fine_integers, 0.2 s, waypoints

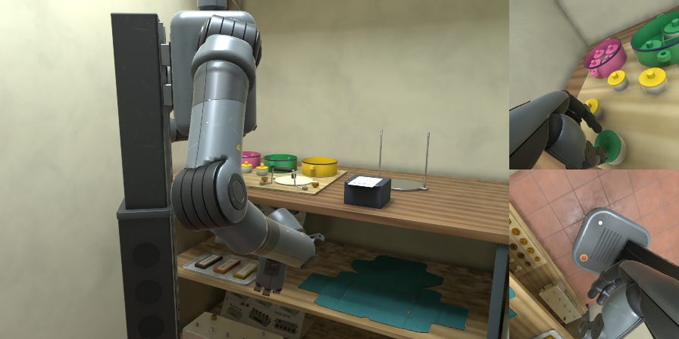R 190 -6 752, 14 92 -36, -29 -31 -91, 35, tips 17 21 124, 26 72 125, 6 73 124, -15 73 121. L 130 591 910, 0 -1 -100, 12 -99 1, 10, tips 17 -28 124, 25 -65 125, 6 -44 74, -13 -40 66. Base. Camera -7 -1023 1244, 14 97 -21, 99 -15 -1
18980,-593,75152,-18981,3762,594,3477,1706,2131,12360,2584,7230,12457,560,7286,12436,-1492,7308,12119,12995,59145,91028,31217,1806,65,984,1696,-2816,12380,2512,-6497,12531,560,-4405,7437,-1309,-3992,6622,0,0,0

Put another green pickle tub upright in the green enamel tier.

18982,-596,75148,-18982,3762,595,3463,1710,2099,12364,2576,7249,12460,560,7295,12434,-1527,7296,12122,13080,59186,89783,31287,1816,14,95,1695,-3400,12380,2509,-5807,12535,560,-4413,7386,-1326,-3990,6633,3,2,3
